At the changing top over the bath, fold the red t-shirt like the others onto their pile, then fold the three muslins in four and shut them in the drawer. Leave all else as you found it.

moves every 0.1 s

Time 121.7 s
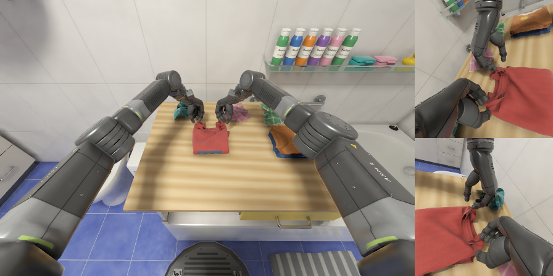C548 R520616385500598481428513568025t515527625i521567625m504566625r488567622l472569609e569565308 L486616385500598481428487432020t515469624i521434625m504436625r488438621l472435609e439569308 E500545

R508473484508509499500 L484472485508495500500i500499500
R509478477509509500500 L478477478509494500500
R510482471510509500500 L473479471510494500500
R510488470509509500500 L473484470509495500500
R508492474506507500500 L477489474507496500500
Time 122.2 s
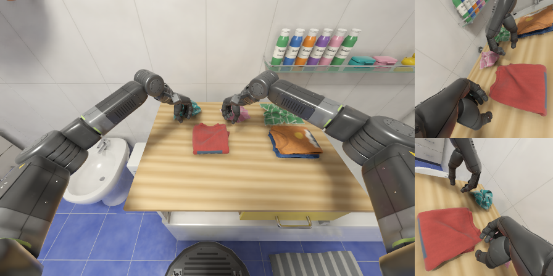C548 R525607374499600498440501580025t515527625i521567625m504566625r488567622l472569609e594562301 L474606374501600498435499424024t515472625i521434625m504434625r488433621l472431609e410572300 E500545

R505497483503504500500 L486495483504498500500
R502499493 L494498493
R500500498
R500499499500500500500
hold
